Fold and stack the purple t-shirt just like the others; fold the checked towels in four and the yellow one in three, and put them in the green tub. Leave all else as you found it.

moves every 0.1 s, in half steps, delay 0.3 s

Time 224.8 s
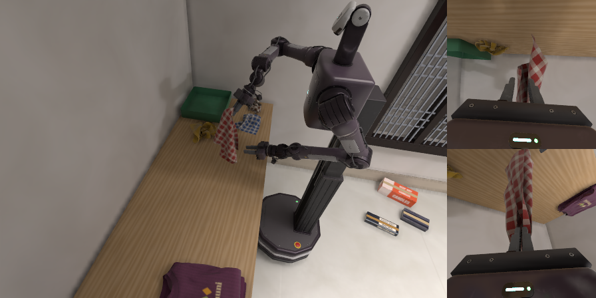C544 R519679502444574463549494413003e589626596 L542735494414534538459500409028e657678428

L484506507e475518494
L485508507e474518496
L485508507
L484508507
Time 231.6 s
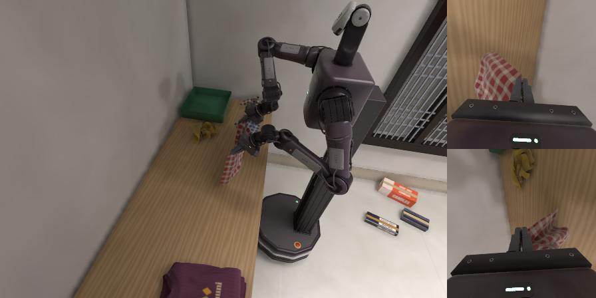C544 R533704517431571515569571485003e566618568 L520704457431571515431429514002e630687401

hold
hold
hold
L503498503
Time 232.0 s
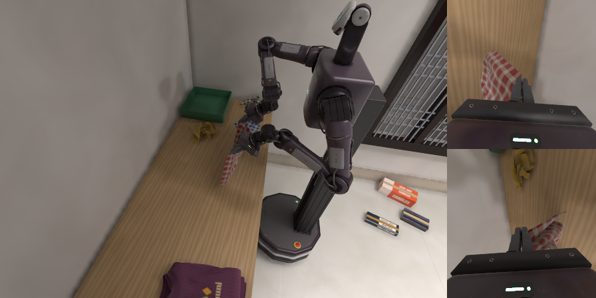C544 R533704517431571514569571486003e567618569 L520704457431571515431429514002e630687402

hold
hold
hold
hold
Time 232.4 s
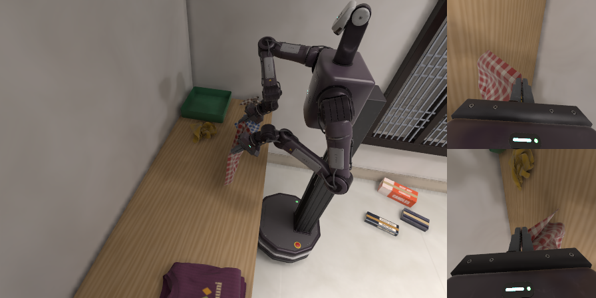C544 R533704517431571514569571486003e567618569 L520704457431571515431429514002e629687401

hold
hold
hold
hold
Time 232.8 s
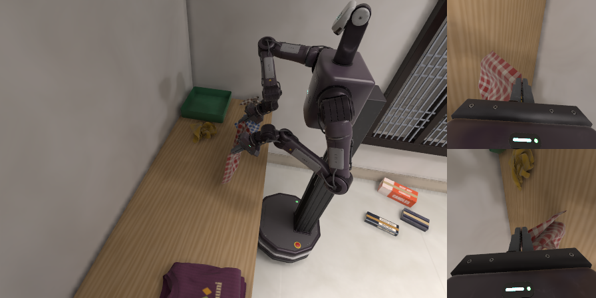C544 R533704517431571514569571486003e567618569 L520704457431571515431429514002e629687401

hold
hold
hold
hold
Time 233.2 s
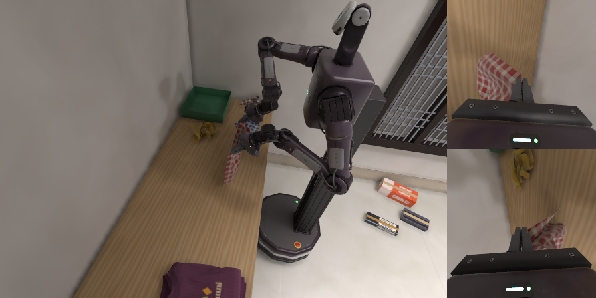C544 R533704517431571514569571486003e567618569 L520704457431571515431429514002e629687401

hold
hold
hold
hold
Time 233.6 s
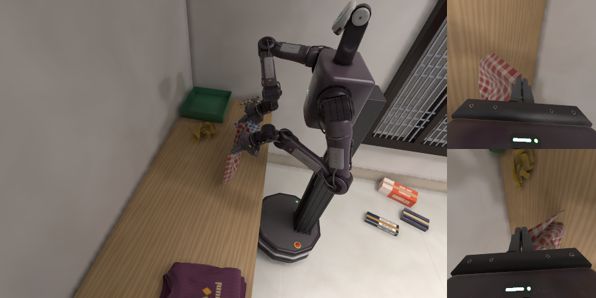C544 R533704517431571514569571486003e567618569 L520704457431571515431429514002e629687401

hold
hold
hold
hold
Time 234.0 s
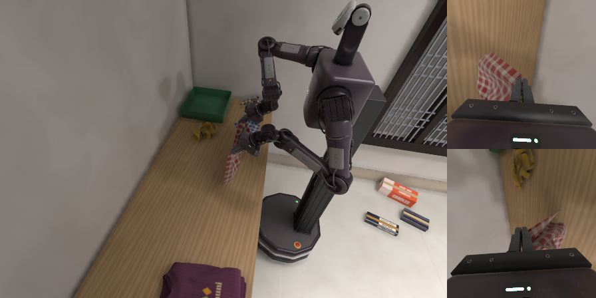C544 R533704517431571514569571486003e567618569 L520704457431571515431429514002e629687401

hold
hold
hold
hold
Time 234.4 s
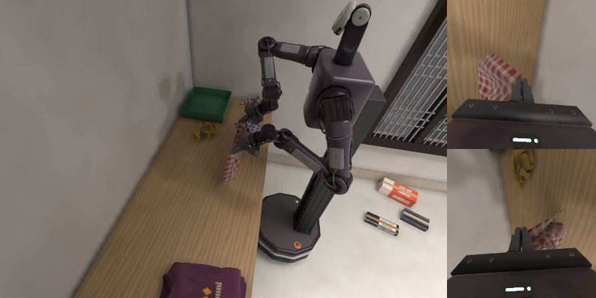C544 R533704517431571514569571486003e567618569 L520704457431571515431429514002e629687401

hold
hold
hold
hold
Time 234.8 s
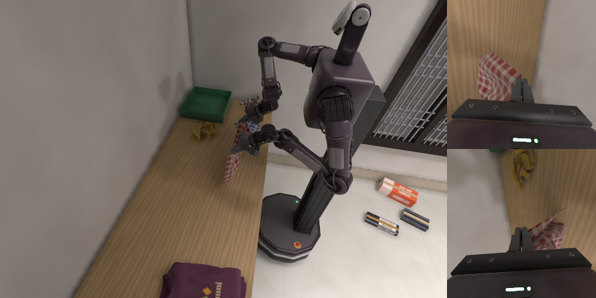C544 R533704517431571514569571486003e567618569 L520704457431571515431429514002e629687401

hold
hold
hold
hold
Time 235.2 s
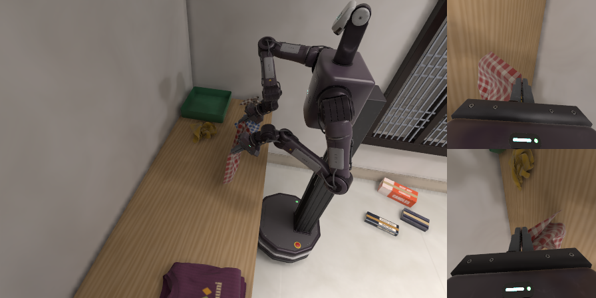C544 R533704517431571514569571486003e567618569 L520704457431571515431429514002e629687401

hold
hold
hold
hold
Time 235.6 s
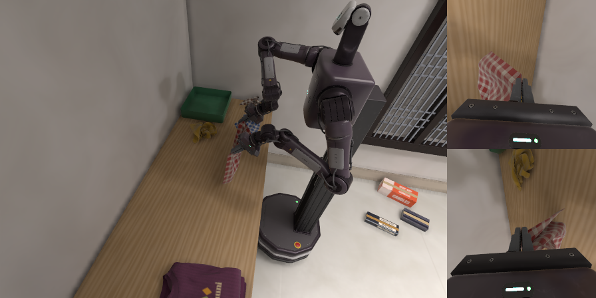C544 R533704517431571514569571486003e567618569 L520704457431571515431429514002e629687401

hold
hold
hold
R508498503499500498500e499490503 L505500502
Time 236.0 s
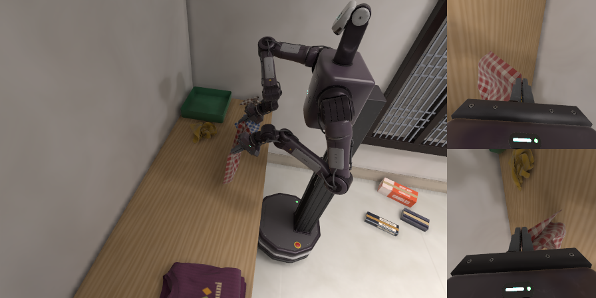C544 R533704517431571514569571486003e567618569 L520704457431571515431429514002e629687401

R510500508e501480502 L508500503499500498500
R515502515500500496500e505474506 L511500506498500495500
R519504522499500492500e513476525 L515504509498500490500
R519508529497500488500 L516510510498500490500
R520512530497500488500 L515512513497502488500
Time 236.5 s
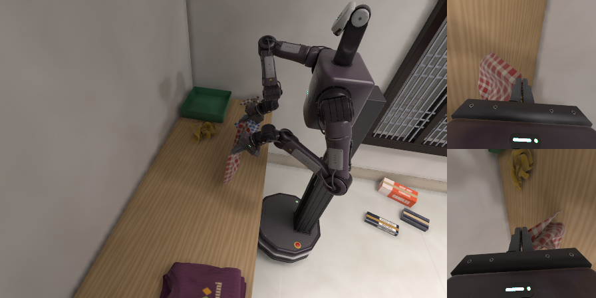C544 R534705518432572514570570486003e567614569 L521704458432572514430430514002e626688399

R518516525497500488500 L512516512496500486500
R513518520499500487500e526512539 L510518508497500488500
R506520513499500487500 L506520504498500490500
R504522505498500490500 L505522502498500490500
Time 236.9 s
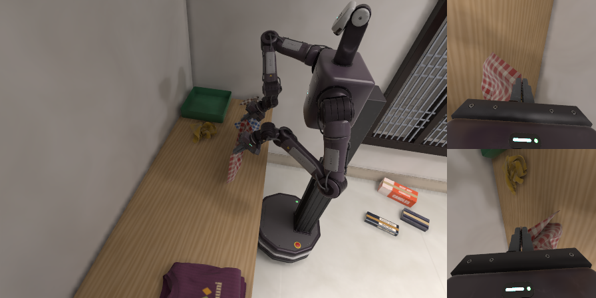C544 R538707524438577513576564484003e572612578 L524707460438577513424437516002e618687396

R497526503497500493500 L496526502499500492500
R491532504498500495500 L488532503499500494500
R483540506499500494500 L483538506499500494500
R476544506499500494500 L476542506
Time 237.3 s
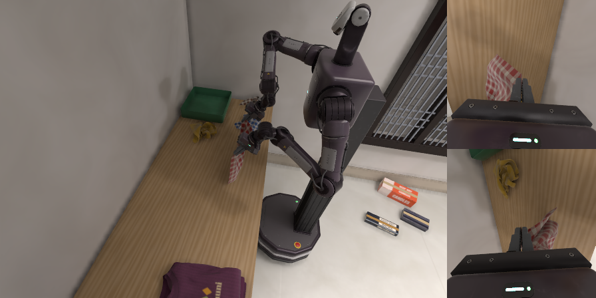C544 R538712527445582512581557483003e575615583 L524712461444582511420443517002e619689400

R471544504498500495500 L472546506498500496500e509516568
R469544505498498496500e494514492 L471546504498500495500e496514563
R472542506498498496500 L469540505500500496500e488510551
R471536504498500496500 L472538506500500496500e487506543
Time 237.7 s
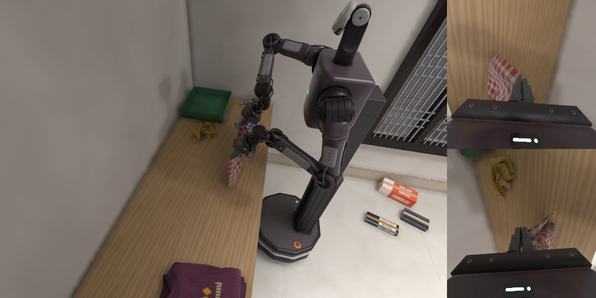C544 R533721528449585511583553482003e575620583 L520721462448585511417447517002e623692415

R471534504e498528495 L472536506e485504540
R471534504 L472534506e483502536
R470534507 L470532507e480502533
R468532508e499530492 L468532506e475502531
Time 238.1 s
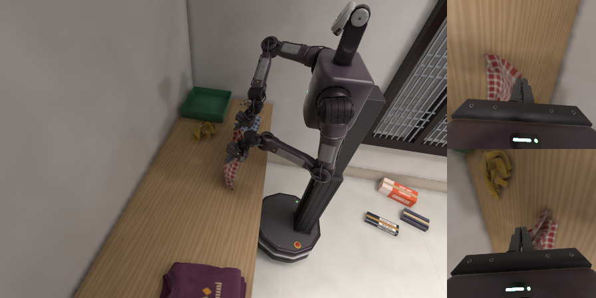C544 R526731529451587510585550482003e574624581 L512731464451587510415450518002e621694424

R468532508e503538497 L465530505e471502528
R466530507e500534491 L466530507
R466526507e494524483 L466528507
R466526507e491518480 L466526507
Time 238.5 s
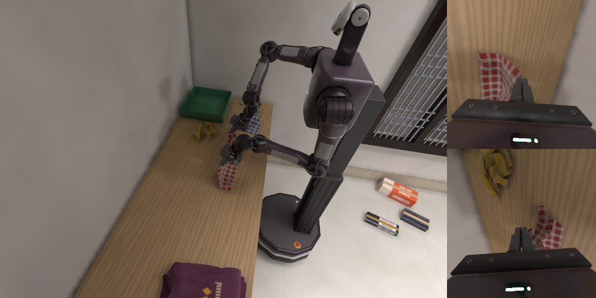C544 R519739531451587510585550482003e574631580 L505739465451587510415450518002e616694431

R465524505e490518478 L465524505
R466520507e490516478 L466520507
R466518507e489514476 L464518507
R464518507 L464518507
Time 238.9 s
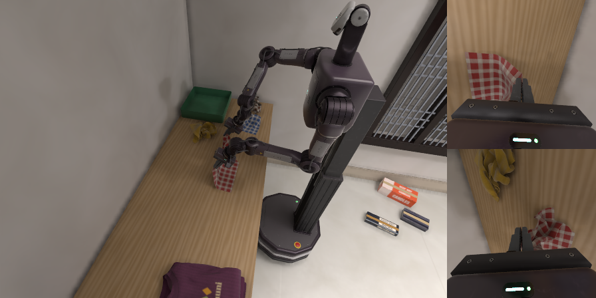C544 R510746533451587510585550482003e572635576 L497746467451587510415450518002e609694435

R464516507 L464516507
R464514507 L465514505
R468510506 L468510506
R472506506 L472506506
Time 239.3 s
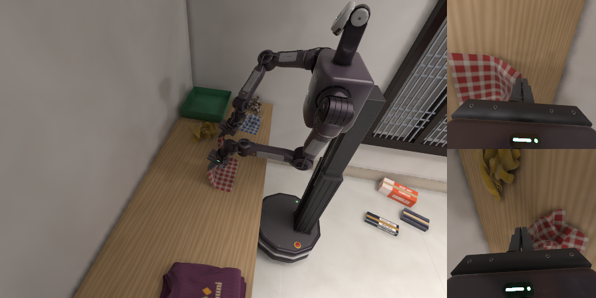C544 R502750535451587510585550482003e571638571 L488750469451587510415450518002e600693438

R482504504 L482504504
R492502501 L490502502
R498498501
hold
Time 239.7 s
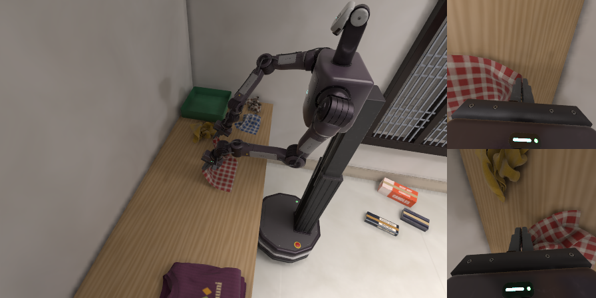C544 R494753536451587510585550482003e570641568 L481753470451587510415450518002e594691440

hold
R502498499
hold
hold
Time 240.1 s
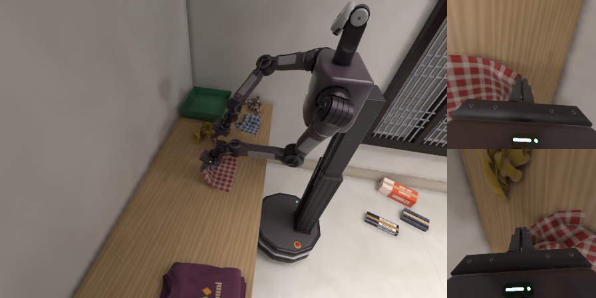C544 R494753536451587510585550482003e569641567 L480753470451587510415450518002e593691440

L501498497
hold
hold
hold
R506494499 L505494498
